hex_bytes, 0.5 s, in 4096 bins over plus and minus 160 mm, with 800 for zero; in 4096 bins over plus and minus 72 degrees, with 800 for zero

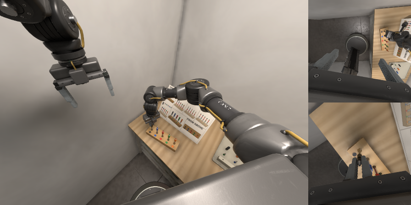R -18 666 416, -1 100 1, 87 0 49, 12. L -208 245 259, 4 100 -8, 88 0 48, 110. Base. Camera 787, 0 72 69, 100 0 0

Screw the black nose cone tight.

8038048038068036BBC24800800800800800800000800800800
